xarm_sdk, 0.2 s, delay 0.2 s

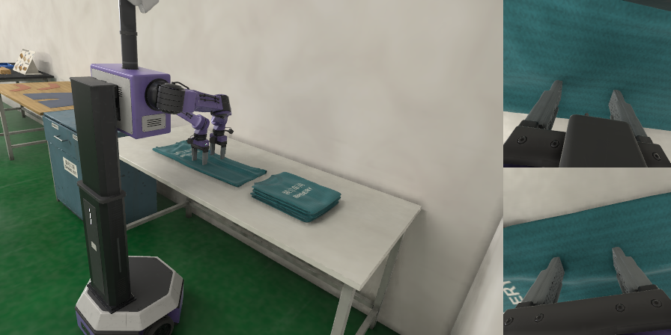R 568 -1 32, 0 0 -100, 4 -100 0, 71. L 428 -7 32, 0 0 -100, 4 -100 0, 70. Base. Camera -669 -1258 696, 72 58 -38, 65 -75 9
right.set_servo_cartesian([568.0, -1.4, 31.7, -179.9, -0.1, 2.5])
right.set_gripper_position(639)
left.set_servo_cartesian([428.2, -6.8, 32.0, -180.0, 0.1, 2.2])
left.set_gripper_position(635)
base.move(0.0, 0.0, 0.0)

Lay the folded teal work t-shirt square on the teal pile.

right.set_servo_cartesian([567.8, -0.9, 21.9, -179.9, -0.2, 2.5])
left.set_servo_cartesian([427.9, -7.6, 21.6, -180.0, 0.1, 2.1])
